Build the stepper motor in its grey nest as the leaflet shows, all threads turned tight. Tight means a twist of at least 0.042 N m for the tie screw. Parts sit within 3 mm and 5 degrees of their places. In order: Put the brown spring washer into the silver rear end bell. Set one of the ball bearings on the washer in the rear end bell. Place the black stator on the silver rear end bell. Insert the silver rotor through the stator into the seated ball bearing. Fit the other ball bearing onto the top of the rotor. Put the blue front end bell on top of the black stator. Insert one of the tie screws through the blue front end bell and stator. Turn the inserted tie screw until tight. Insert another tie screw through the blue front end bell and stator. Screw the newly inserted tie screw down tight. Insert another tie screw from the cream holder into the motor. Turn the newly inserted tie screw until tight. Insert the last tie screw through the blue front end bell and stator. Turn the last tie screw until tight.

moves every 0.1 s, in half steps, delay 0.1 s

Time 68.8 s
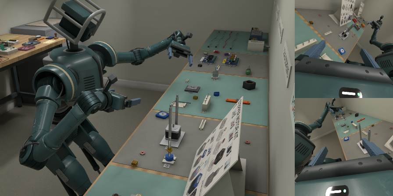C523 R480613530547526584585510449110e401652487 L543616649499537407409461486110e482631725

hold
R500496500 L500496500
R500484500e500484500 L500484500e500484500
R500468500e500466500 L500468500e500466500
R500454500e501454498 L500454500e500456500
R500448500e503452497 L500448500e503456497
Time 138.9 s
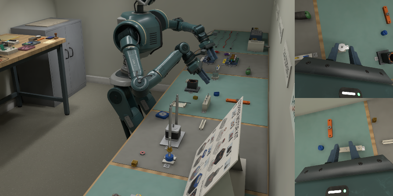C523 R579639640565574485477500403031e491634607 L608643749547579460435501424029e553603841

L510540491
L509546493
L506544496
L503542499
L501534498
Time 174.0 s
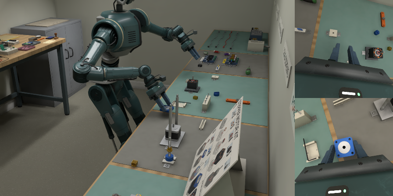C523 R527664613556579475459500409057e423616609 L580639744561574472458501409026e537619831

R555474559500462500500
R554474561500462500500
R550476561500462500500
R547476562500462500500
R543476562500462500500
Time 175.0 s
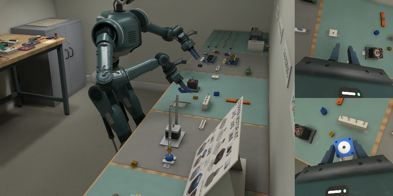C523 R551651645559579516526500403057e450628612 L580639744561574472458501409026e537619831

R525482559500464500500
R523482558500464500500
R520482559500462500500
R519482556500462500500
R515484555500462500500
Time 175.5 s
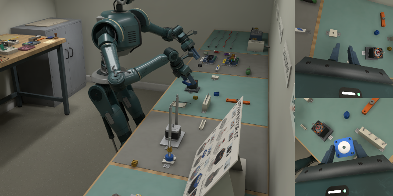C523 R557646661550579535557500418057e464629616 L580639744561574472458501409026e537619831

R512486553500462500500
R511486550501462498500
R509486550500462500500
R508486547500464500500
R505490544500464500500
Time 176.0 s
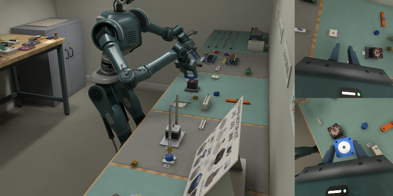C523 R561642674536579550582500442057e477628621 L580639744561574472458501409026e537619831

R504498537500468500500
R502504529500474500500
R502510520500482500500
R499512513500488500500
R499512506
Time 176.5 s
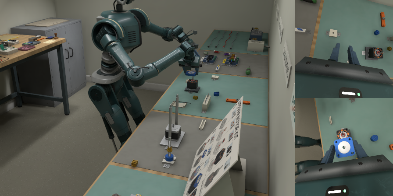C523 R562642683521579557594499466057e486627626 L580639744561574472458501409026e537619831

R499512502500498500500
hold
hold
hold
hold
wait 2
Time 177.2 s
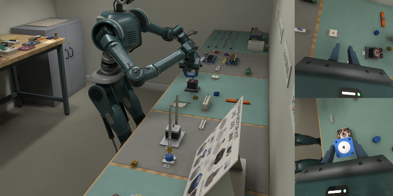C523 R562645684520579557595499468057e486628626 L580639744561574472458501409026e537619831

hold
R503500508
R508500517
R512500532
R517500542
R518500549500502500500
R519502547
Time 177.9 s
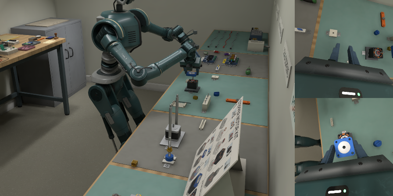C523 R564645690520579557595500468057e489628629 L580639744561574472458501409026e537619831

R515506537e519510528
R510512526e510512522
R505518513
R500520504
R500516500
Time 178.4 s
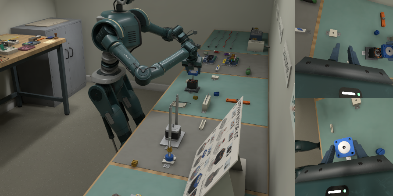C523 R567647699520580557595500467057e493629635 L580639744561574472458500409026e537619831

R500510500
hold
hold
hold
hold
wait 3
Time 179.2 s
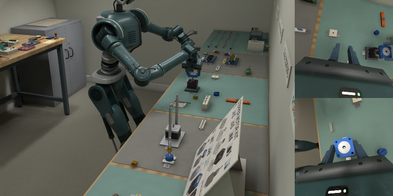C523 R567650699520579557595500467057e493630635 L580639744561574472458500409026e537619831

R498500499502500501500
R498500499502502501500
R498502499
R500504500
R500510500
R500516500
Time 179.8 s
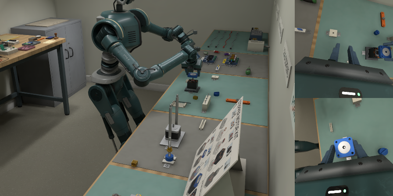C523 R567650699520579558594500467057e492631635 L580639744561574472458500409026e537619831

R500522500
R500528500
R500528500
R500524500
R500516500
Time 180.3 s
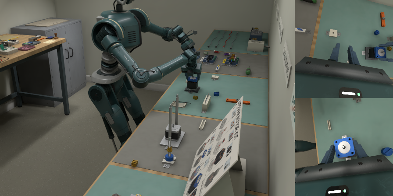C523 R567657699520579558594500467057e491633636 L580639744561574472458501409026e537619831

R500508500
hold
hold
R500504500499500502519
hold
hold
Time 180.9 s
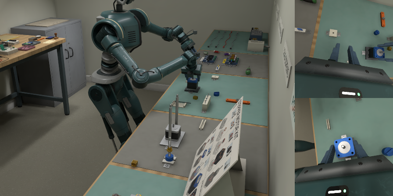C523 R567658699520579557594500467062e490634636 L580639744561574472458501409026e537619831

hold
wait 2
R500498500
R500494500
R500486500
R500474500
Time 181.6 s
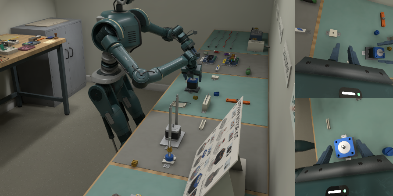C523 R567658699520579557594500467076e490634636 L580639744561574472458501409026e537619831

R500464500
R500460500
R498468499
R500480500
R500490500
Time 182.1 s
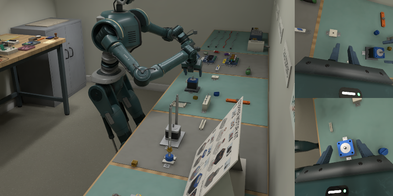C523 R567650699520579557594500467076e492630635 L580639744561574472458500409026e537619831

hold
hold
hold
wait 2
R500494500
R501486498
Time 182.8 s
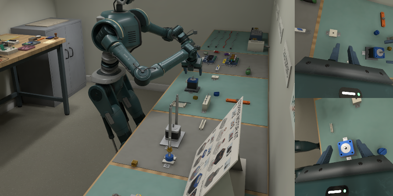C523 R567648699520579557594500467076e493630635 L580639744561574472458500409026e537619831

R504478495499504502500
R508476491498508504460
R514476482498514506460
R519480476496520509460
R523488467494526513460
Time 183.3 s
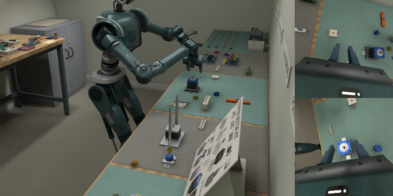C523 R569643696522581555591503460057e495627634 L580639744561574472458501409026e537619831

R528498462494530515466
R527504457492534514500
R525506458492534514500
R524506456492534514500
R521506457491534516500
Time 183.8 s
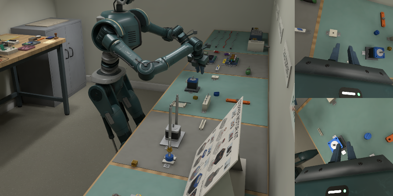C523 R576643686525587543575510435018e498622634 L580639744561574472458501409026e537619831

R517506455491534516500e511490505
R517508457494534515500
R515508456494534515500
R513506455492534514500
R508506456491534516500
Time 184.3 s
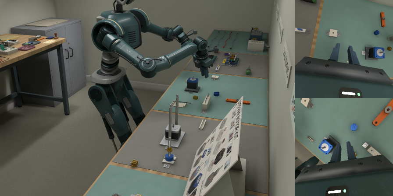C523 R581644674524593529550514414018e500619634 L580639744561574472458501409026e537619831

R508506456491532516500
R508506457491532516500
R504506460492534514500
R502506461494534515500
R500506459494534515500
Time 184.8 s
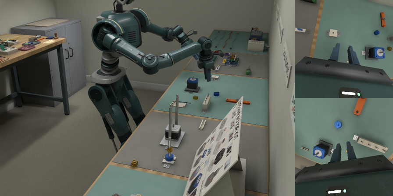C523 R583646662518597515519512403018e503614635 L580639744561574472458500409026e537619831

R500506461491532516500
R499506462491532516500
R495506465492532514500
R495506467494532515500
R495510472494530513500
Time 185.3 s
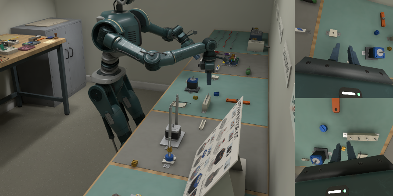C523 R582648652507600504488505401018e506610637 L580639744561574472458500409026e537619831

R497514477493524510500
R496518485494516508500
R496518489498512506500
R499516493
R499514497
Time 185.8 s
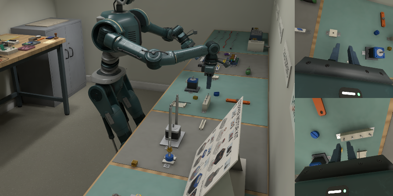C523 R581651647500600500470500405018e508609639 L580639744561574472458500409026e537619831

hold
R500502500
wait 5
R500504500
R502510501
R503516499497500501500
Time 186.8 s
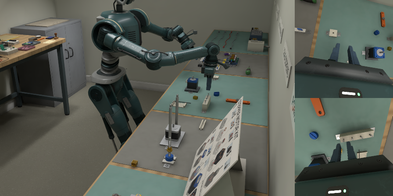C523 R581653647500600500470500405018e507610639 L580639744561574472458501409026e537619831

R503520499
R502522501
R502520501
R502516501
R500512500
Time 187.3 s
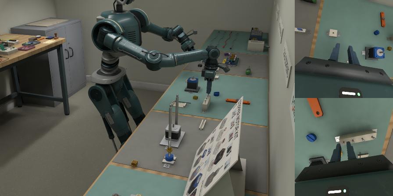C523 R582658647500600499470499405018e508611640 L580639744561574472458501409026e537619831

R500508500
R500504500
R500502500
R500502500501500498481
R500500500
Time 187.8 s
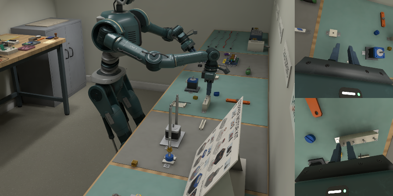C523 R582660647500600499470499405018e508612641 L580639744561574472458501409026e537619831

hold
hold
hold
hold
R500494500500456500500
R500484500500412500500
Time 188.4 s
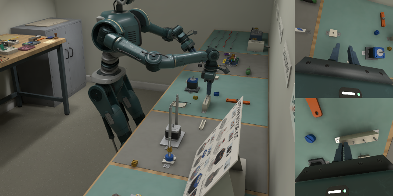C523 R582660647501600499470500405005e507612640 L580639744561574472458500409026e537619831

R500464500500392500500
R500448500500392500500e503472493
R500432500501392498500e506468492
R498426504502390501500e505460493
R496430514502390501500e506462496
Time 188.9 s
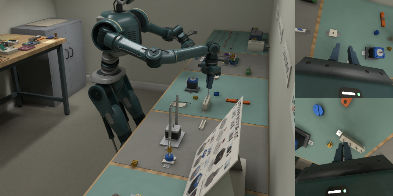C523 R582649647501600499556499417005e508606638 L580639744561574472458500409026e537619831

R497440527500390500500
R494458543500390500500
R491472557502390501500
R489488570502392501500
R488494578502392501500e507486509
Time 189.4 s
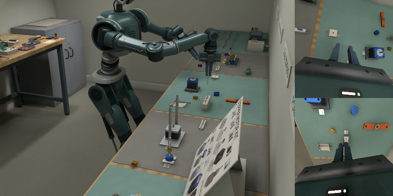C523 R580636656500600499600500502005e510598638 L580639744561574472458501409026e537619831

R488498582500390500500
R488498582502392501500
R487500584502392501500
R486500583502392501500
R486500583503390499500e515488526
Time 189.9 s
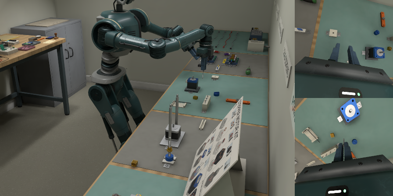C523 R577635677500600499553501585005e512596643 L580639744561574472458501409026e537619831

R488502578503392499500e515480526
R489506570502392501500e515488531
R492512560502398501500
R495516541500436500500
R496518524501476498500
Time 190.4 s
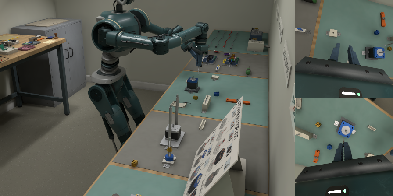C523 R574637697500600500459500591005e516593650 L580639744561574472458501409026e537619831

R498518510
R499512502
R500506500
hold
hold
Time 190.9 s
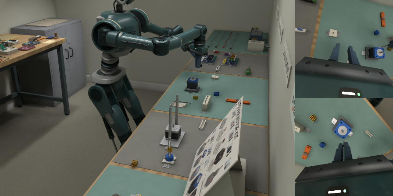C523 R573640700500600500449500586005e516595652 L580639744561574472458500409026e537619831

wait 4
Re499492497
R500500500500498500500e503476499
Re502464496
Re501456498
Re500460500
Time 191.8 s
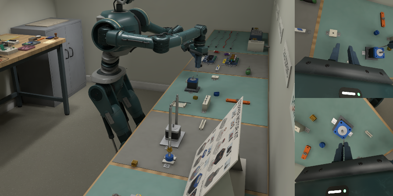C523 R573640700500600500449500586005e517591651 L580639744561574472458500409026e537619831

Re499464502
Re499462502
Re499462502
Re499462502
Re499462502
Re499462502
Re499462502
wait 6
R500502500
R500506500
R501510498
R501512498
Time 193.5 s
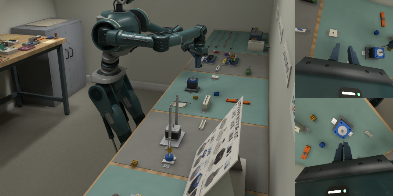C523 R573641700500600500449500586005e516590651 L580639744561574472458500409026e537619831

R503510499
R503508499
R500504500
hold
hold
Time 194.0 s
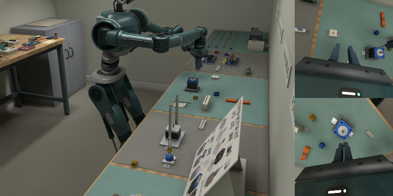C523 R573643700500600500449500586005e516591651 L580639744561574472458500409026e537619831

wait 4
R500502500
R500502500501500498500
R500504500
hold
R500504500
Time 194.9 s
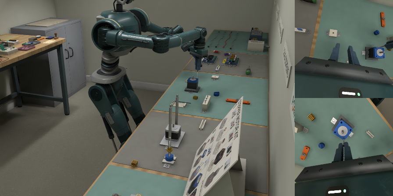C523 R573643700501600500449500586005e516592650 L580639744561574472458501409026e537619831

R500504500
R500508500
R500510500
R500516500
R500520500
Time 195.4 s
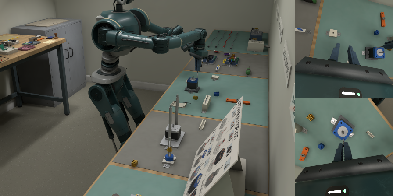C523 R573645700501600500449500586005e516593650 L580639744561574472458501409026e537619831

R500524500
R500524500
R500526500
R500526500
R500524500
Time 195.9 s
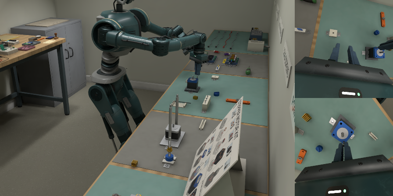C523 R573652700501600501449500586005e516596650 L580639744561574472458501409026e537619831

R500522500
R500518500
R500514500
R500508500
R501506498
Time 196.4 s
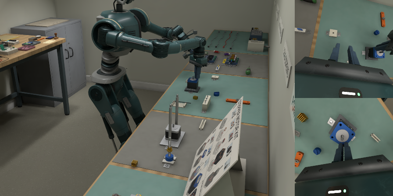C523 R573657700501600501449500586005e516598651 L580639744561574472458500409026e537619831

hold
hold
R500502500497502501500
R500500500497508501500
R500500500497546501500
R500500500498588499500
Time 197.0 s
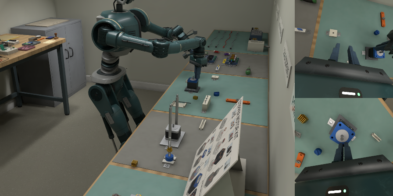C523 R573657700500600500454501589005e516598651 L580639744561574472458500409026e537619831

R500500500498610499500
R501500498500614500500
R501500498500614500500
R501500498500614500500
R501500498500614500500
